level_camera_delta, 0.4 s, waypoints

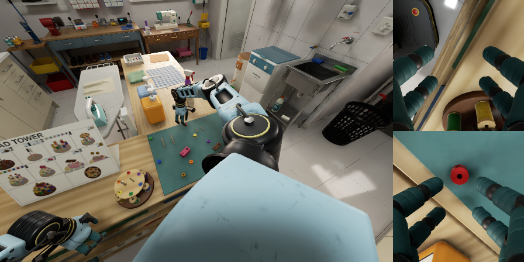R -93 637 612, 0 100 0, -27 0 -96, 30, tips 19 -23 131, 19 24 131, -19 23 131, -19 -23 131. L -374 607 16, 0 100 0, -78 1 62, 48, tips 19 32 131, 19 -32 131, -19 -32 131, -19 32 131. Base. Head -60 50. Camera 683, 0 77 63, 100 0 0

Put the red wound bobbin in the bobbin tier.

R500522498t500500500i500500500m500500500r500500500 L500500500500500500499t500500500i500500500m500500500r500501500 E500500
